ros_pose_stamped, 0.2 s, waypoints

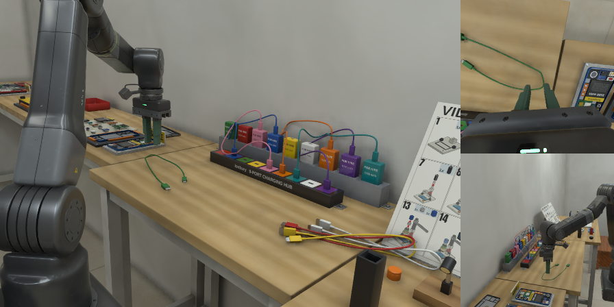R 477 313 69, 1 -1 -100, -20 98 -1, 27. Base. Camera -130 -672 385, 65 70 -29, 74 -67 4
pose: {position: {x: 0.4765, y: 0.3128, z: 0.0687}, orientation: {x: -0.101, y: 0.995, z: -0.004, w: 0.003}}
gripper: {position: 0.0267}
base: {forward: 0.0000, left: 0.0000, turn_left: 0.000}

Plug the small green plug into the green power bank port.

pose: {position: {x: 0.4784, y: 0.3013, z: 0.0758}, orientation: {x: 0.012, y: 1.000, z: -0.027, w: -0.004}}
base: {forward: -0.0002, left: 0.0000, turn_left: 0.000}
